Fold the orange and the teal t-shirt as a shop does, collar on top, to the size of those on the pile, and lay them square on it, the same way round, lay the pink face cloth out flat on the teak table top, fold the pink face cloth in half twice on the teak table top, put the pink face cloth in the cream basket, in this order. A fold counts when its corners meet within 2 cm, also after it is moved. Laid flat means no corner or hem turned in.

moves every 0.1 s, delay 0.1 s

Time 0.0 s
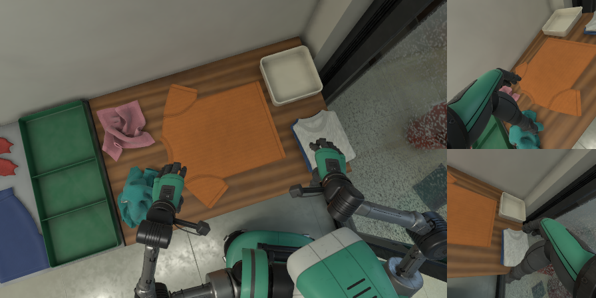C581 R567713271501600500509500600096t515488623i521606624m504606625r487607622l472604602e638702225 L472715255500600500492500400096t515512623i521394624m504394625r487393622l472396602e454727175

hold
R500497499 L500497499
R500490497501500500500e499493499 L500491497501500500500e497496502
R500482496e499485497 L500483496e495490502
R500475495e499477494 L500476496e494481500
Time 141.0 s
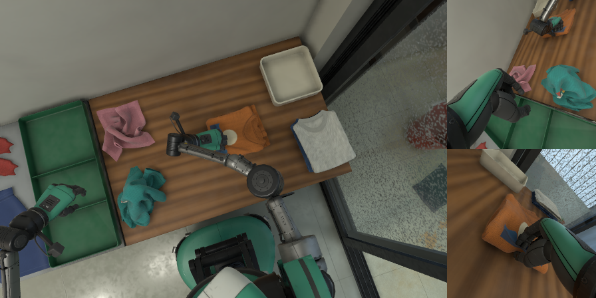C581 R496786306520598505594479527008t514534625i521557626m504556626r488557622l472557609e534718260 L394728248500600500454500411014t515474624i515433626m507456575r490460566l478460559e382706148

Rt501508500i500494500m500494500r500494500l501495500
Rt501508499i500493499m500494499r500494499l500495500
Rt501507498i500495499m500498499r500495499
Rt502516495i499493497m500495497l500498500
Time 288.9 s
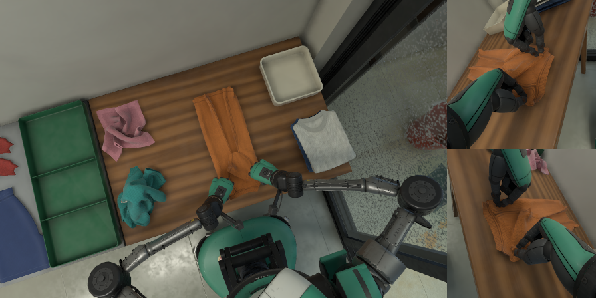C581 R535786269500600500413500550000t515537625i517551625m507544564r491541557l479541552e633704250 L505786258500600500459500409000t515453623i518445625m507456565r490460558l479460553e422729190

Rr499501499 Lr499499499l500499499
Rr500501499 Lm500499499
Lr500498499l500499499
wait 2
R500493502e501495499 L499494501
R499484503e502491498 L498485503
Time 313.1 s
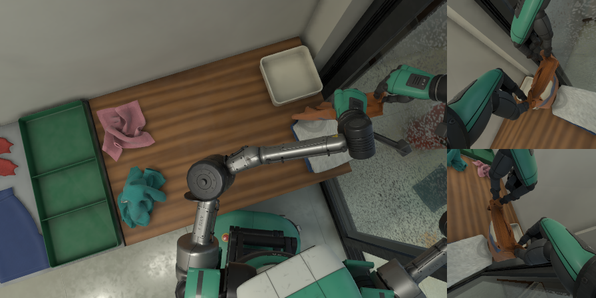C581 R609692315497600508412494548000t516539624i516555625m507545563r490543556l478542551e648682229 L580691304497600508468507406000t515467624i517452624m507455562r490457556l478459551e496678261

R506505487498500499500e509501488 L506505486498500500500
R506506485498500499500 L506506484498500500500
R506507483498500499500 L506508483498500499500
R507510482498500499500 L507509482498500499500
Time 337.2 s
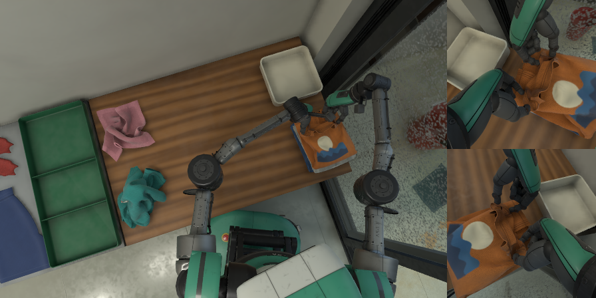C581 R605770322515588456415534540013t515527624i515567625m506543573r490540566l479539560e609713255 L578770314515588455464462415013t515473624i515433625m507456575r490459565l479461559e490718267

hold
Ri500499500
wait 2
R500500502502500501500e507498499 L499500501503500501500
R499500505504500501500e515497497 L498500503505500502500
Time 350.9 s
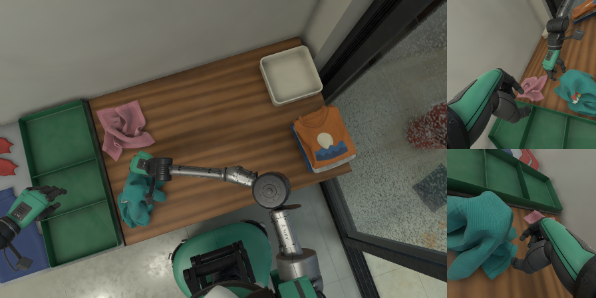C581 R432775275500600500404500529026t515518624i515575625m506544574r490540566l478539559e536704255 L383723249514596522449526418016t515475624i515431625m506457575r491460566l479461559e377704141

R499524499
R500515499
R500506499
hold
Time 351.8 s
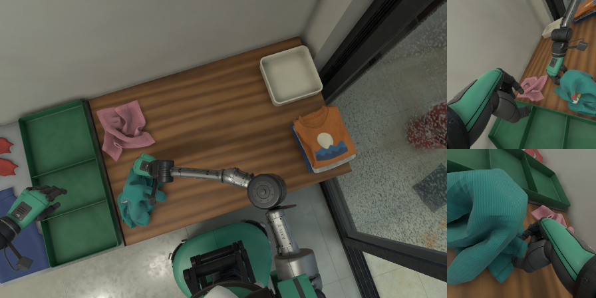C581 R432785274500600500404500529020t515523625i515572625m506544574r490540566l478539559e533708254 L383723249514597522449526418016t515475624i515431625m506457575r491460566l479461559e377704141

Rt500504500i500495500
Rt500504500i500495500
Rt500505500i500495500
Ri500495500
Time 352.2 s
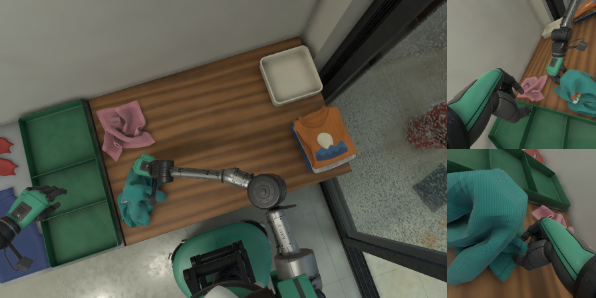C581 R432785274500600500404500529012t515528625i516566625m506544574r490540566l478539559e533708254 L383723249514597522449526418016t515475624i515431625m506457575r491460566l479461559e377704141

Rt500504500i500495500
Rt500505500i500495500
Rt500505500i500495500
Rt500505500i501494500
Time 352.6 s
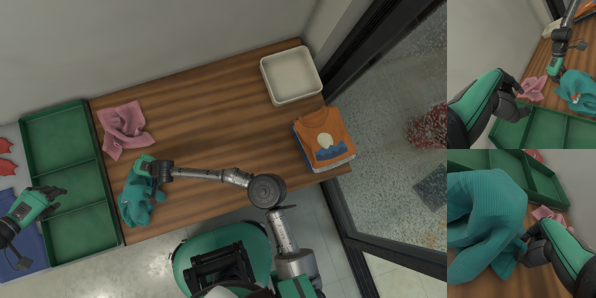C581 R432785274500600500404500529004t515533625i516560626m506544574r490540566l478539559e533708254 L383723249514597522449526418016t515475624i515431625m506457575r491460566l479461559e377704141

Rt500505500i501494500
Rt500505500i501494500
Rt500505500i501494499
Rt500507499i501493498
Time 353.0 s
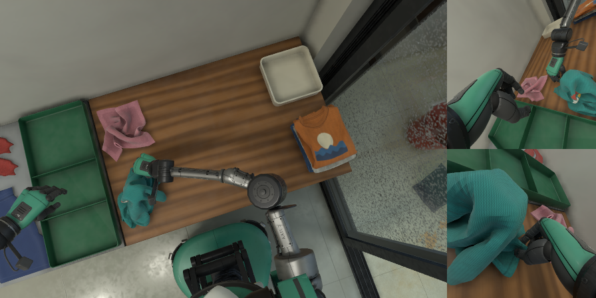C581 R432785274500600500404500529000t515538625i516554626m506544574r490540566l478539559e533708254 L383723249514597522449526418016t515475624i515431625m506457575r491460566l479461559e377704141

Rt500508499i501493498
Rt500507498
Rt501515494i502484494m500500498r500501498l501500498
Rt502523490i504476490m500500497r500500497
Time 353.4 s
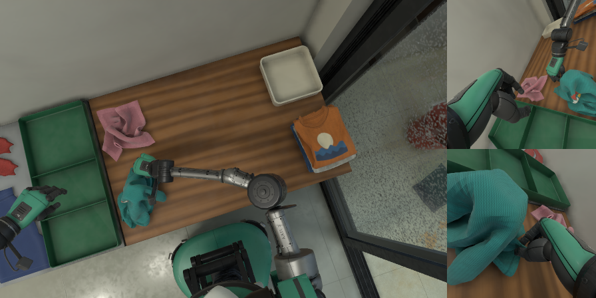C581 R432785274500600500404500529000t515540626i516555627m506544574r490540566l478539559e533708254 L383723249514597522449526418016t515475624i515431625m506457575r491460566l479461559e377704141

Rt502524490i504476490m500500497l501500497
Rm500500497r500500497
Ri504476490m500500497r500500497l500500498
Rm500500497l500500498
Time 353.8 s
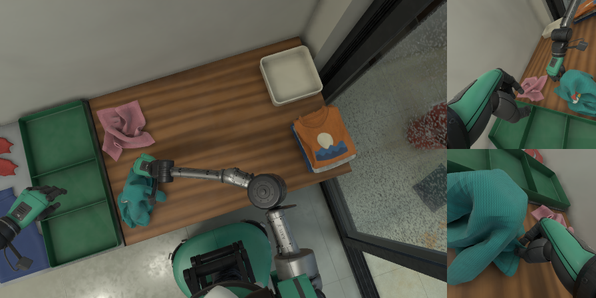C581 R432785274500600500404500529000t516539626i517553626m506544571r491540562l479539556e533708254 L383723249514597522449526418016t515475624i515431625m506457575r491460566l479461559e377704141

Rm500500497r500500497l500500498
Rm500500497l500501498
Rm500500497r499501497l500501498
Rm500500497l500501498
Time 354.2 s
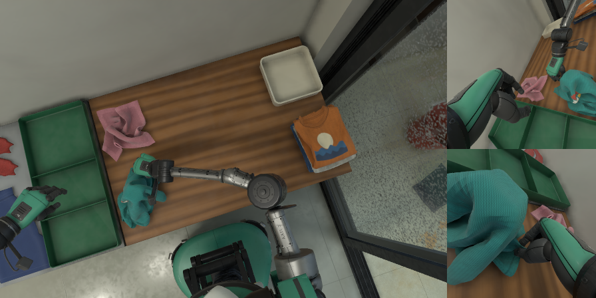C581 R432785274500600500404500529000t516539626i517552626m506544567r491540559l479540554e533708254 L383723249514597522449526418016t515475624i515431625m506457575r491460566l479461559e377704141

Rl500501498
Rm500501498r500501499
Rl500501499
Rr500502499
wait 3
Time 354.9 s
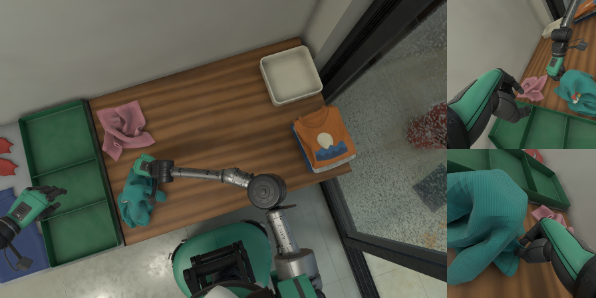C581 R432785274500600500404500529000t516539626i517552626m506545563r490543556l478542551e533708254 L383723249514597522449526418016t515475624i515431625m506457575r491460566l479461559e377704141

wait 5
R501491501
R502481501
R502470502
R502465502
R502463503e507481501
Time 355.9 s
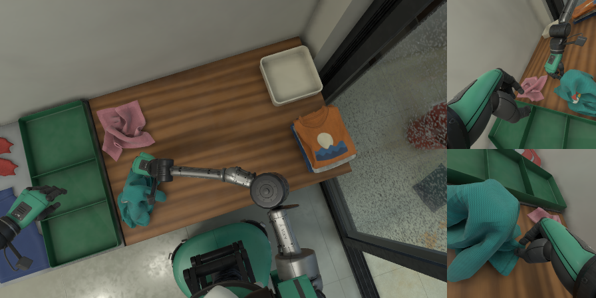C581 R432778275500600500404500529000t516539626i517552626m506545563r490543556l478542551e535705254 L383723249514597522449526418016t515475624i515431625m506457575r491460566l479461559e377704141

R502463502e506481500
R502468502e505485500
R502473502e504489500
R502487501
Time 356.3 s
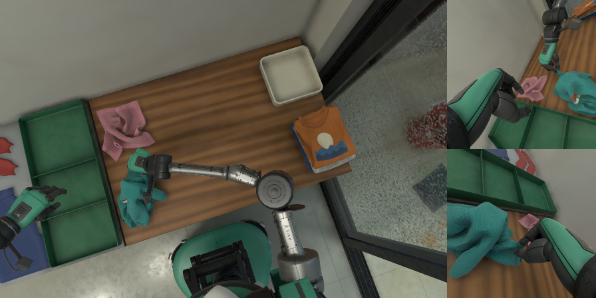C581 R433764276500600500404500529000t516539626i517552626m506545563r490543556l478542551e538698255 L383723249514596522449526418016t515475624i515431625m506457575r491460566l479461559e377704141

hold
R500499500
hold
hold
hold
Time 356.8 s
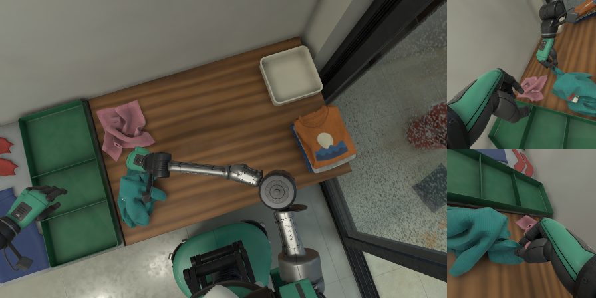C581 R434760276500600500404500529000t516539626i517552626m506545563r490543556l478542551e538696255 L383723249514596522449526418016t515475624i515431625m506457575r491460566l479461559e377704141

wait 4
R502492500501500501500
R503483500503501501500
R504475501503501501500
R505473501503502501500
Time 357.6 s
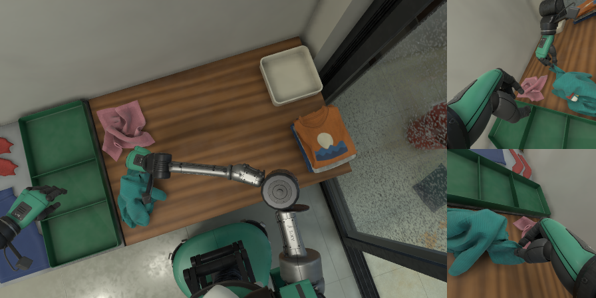C581 R434756276499600502405499530000t516539626i517552626m506545563r490543556l478542551e540695255 L383723249514597522449526418016t515475624i515431625m506457575r491460566l479461559e377704141

R507470502504502501500e509482498
R507467502504502501500e512478496
R508463502504502502500e512478496
R509461502505502502500e515479495
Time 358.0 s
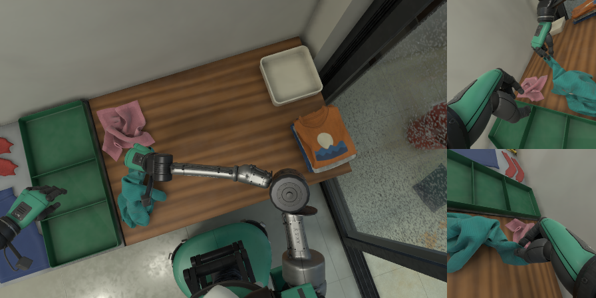C581 R437744277498600507405495532000t516539626i517552626m506545563r490543556l478542551e543688254 L383723249514597522449526418016t515475624i515431625m506457575r491460566l479461559e377704141

R511458503506502502500e515480495
R512455503505502502500e516480494
R513453504505503502500e516480493
R514453503506503502500e515480492
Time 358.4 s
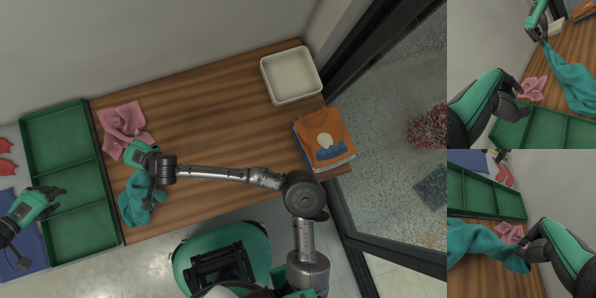C581 R441727278495599515407490534000t516539626i517552626m506545563r490543556l478542551e549679252 L383723249514596522449526418016t515475624i515431625m506457575r491460566l479461559e377704141

R514451504507503503500e516480491
R515451504507503503500e517481490
R517450506508504504500e518483490
R518450507508504504500e518485490
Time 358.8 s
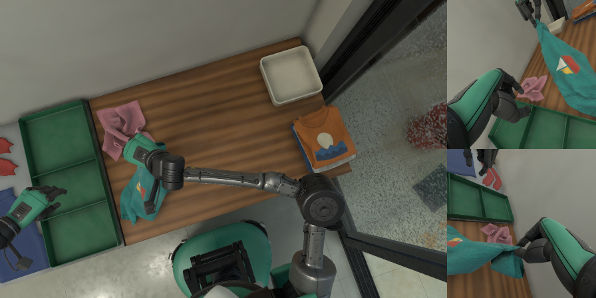C581 R447708280491597524409483537000t516539626i517552626m506545563r490543556l478542551e556671248 L383723249514597522449526418016t515475624i515431625m506457575r491460566l479461559e377704141

R518450507508503504500e518486490
R518452508508503504500e515487490
R518453509508504504500e515488490
R518455509507504504500e513490491
